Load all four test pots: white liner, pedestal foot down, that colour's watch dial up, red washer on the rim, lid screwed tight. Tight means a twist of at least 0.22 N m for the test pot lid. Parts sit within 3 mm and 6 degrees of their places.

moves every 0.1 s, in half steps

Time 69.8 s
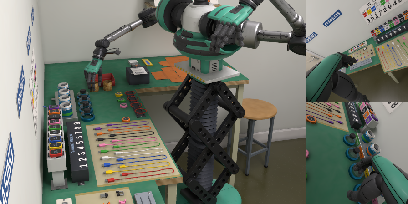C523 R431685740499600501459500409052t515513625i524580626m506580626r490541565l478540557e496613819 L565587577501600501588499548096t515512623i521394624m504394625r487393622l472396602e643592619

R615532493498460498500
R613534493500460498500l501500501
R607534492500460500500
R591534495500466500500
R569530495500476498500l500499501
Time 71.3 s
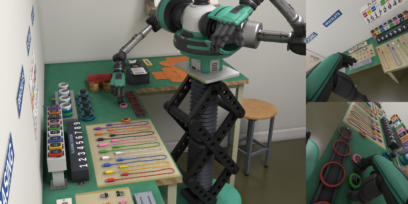C523 R463702738500600500499500400052t516513625i524580626m506579625r490541566l478539560e508619822 L565587577501600501588499548096t515512623i521394624m504394625r487393622l472396602e643592619

Ri499500500
Rt499503500i499497500m500497500
Rt499505500i499495500m500495500
R500500502
Rt500505500i500495500m500495500
Rt500505500i500494500m500495500
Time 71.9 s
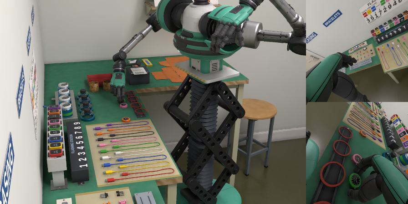C523 R463702739500600500499500400043t515516625i524576626m506574625r490541566l478539560e508619822 L565587577501600501588499548096t515512623i521394624m504394625r487393622l472396602e643592619

Rt500505500i500494500m500495500
Rt500506500i500493500m500495500
Rt500506500i500493500m500495500
Rt500507499i500493499m500495499
Rt500502499i500492499m500500499
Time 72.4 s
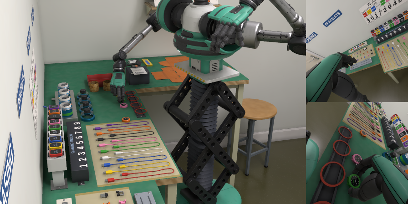C523 R463702739500600500499500400033t515520625i524568626m506568626r490541566l478539560e508619822 L565587577501600501588499548096t515512623i521394624m504394625r487393622l472396602e643592619

Rt500506499i500497499m500498499
Rt501511498i499496499m500496499r500500499l501501499
Rt501515497i499494498m500494498r500500497l501500497
Rt502516497i499493498m500493498l501500497
Rr500500497l501500497
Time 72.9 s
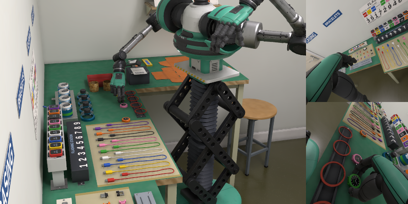C523 R463702739500600500499500400032t515522625i524568626m507568625r490541563l479539557e508619822 L565587577501600501588499548096t515512623i521394624m504394625r487393622l472396602e643592619

Rr500500497l501500497
hold
Rr500500497l500500498
hold
Rr500501497l500500498
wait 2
R500496500r499501498l500501499
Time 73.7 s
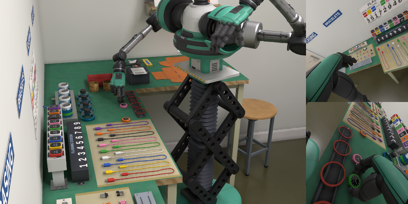C523 R463702739500600500499500400031t515522625i524568625m507568625r490541558l479539553e508619822 L565587577501600501588499548096t515512623i521394624m504394625r487393622l472396602e643592619

R500478500
R496456496
R482436482500502500500r500501499l500501499
R465426466500504500500
R460442458500504500500e443468488
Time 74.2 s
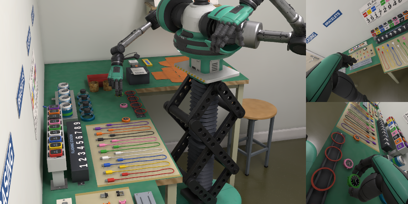C523 R460690735499600500498500400031t515522625i524568625m507568625r490542556l478541551e506615822 L565587577501600501588499548096t515512623i521394624m504394625r487393622l472396602e643592619

R464464460500504498500e427448483
R463478464e436462480
R463480468500504500500e466508481
R456478459e491574471
R443476442498504500500e489610451
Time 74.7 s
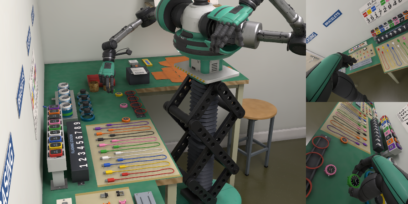C523 R450684726500600501494501400031t515522625i524568625m507568625r490543556l478541551e494615817 L564587577501600501588499548096t515512623i521394624m504394625r487393622l472396602e643592619

R431476427498504500500e471606427
R424478418500506502500e455586411
R418478414500506502500
R418482414500506502500
R418484416
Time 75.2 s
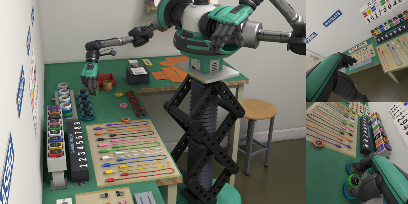C523 R431679706501600500490500401031t515522625i524568625m507568625r490543556l478541551e483636794 L564587577501600501588499548096t515512623i521394624m504394625r487393622l472396602e643592619

R418486418500504502500
R416490417500506502500
R416494417498508502500
R421500422498506504500
R434508435500504504500
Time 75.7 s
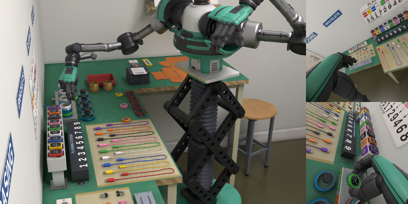C523 R410677684501600500486500401031t515522625i524568625m507568625r490543556l478541551e470636765 L564587577501600501588499548096t515512623i521394624m504394625r487393622l472396602e643592619

R454510455
R476506482
R490502499498502502500
R498500504498502502500
hold
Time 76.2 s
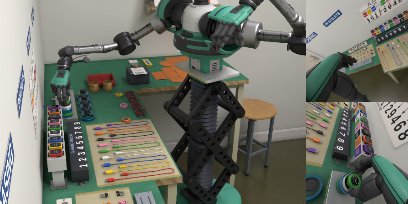C523 R404679678500600500485500401031t515522625i524568625m507568625r490543556l478541551e468633756 L565587577501600501588499548096t515512623i521394624m504394625r487393622l472396602e643592619

hold
hold
hold
hold
hold
R500504500t503515497m499493498r500501500l500501500
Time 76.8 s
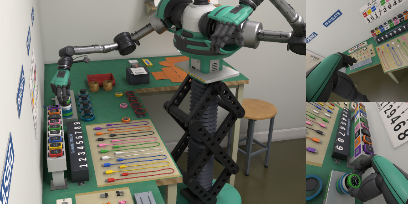C523 R403679678500600500484500401031t515522625i524568625m507568625r490543556l478541551e468634756 L565587577501600501588499548096t515512623i521394624m504394625r487393622l472396602e643592619

R498508498500498500500
R500512498
R500512500
hold
hold
